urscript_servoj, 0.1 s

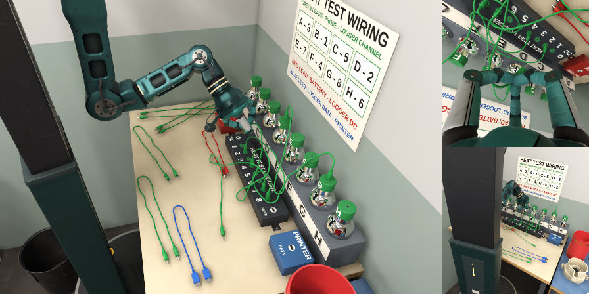R joints 11 -11 124 -41 -85 -82, 403 -138 221, 52 -11 -85, 23 97 1, 1, tips 0 -10 137, 4 3 134, -9 5 137. Torso joints 837. Base. Camera -55 -745 797, 39 65 -65, 86 -51 1
servoj([0.1947, -0.1913, 2.1591, -0.7105, -1.4753, -1.4347])
rq_move(254)
set_thumb([0.000, -0.010, 0.137])
set_index([0.004, 0.003, 0.134])
set_middle([-0.009, 0.005, 0.137])
set_torso([0.837])
set_base([0.000, 0.000, 0.0000])

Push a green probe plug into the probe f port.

servoj([0.2689, -0.1644, 2.1246, -0.8120, -1.3059, -1.4728])
rq_move(238)
set_thumb([0.000, 0.009, 0.121])
set_index([-0.015, -0.008, 0.115])
set_middle([0.014, -0.008, 0.113])
set_base([0.000, 0.000, -0.0002])
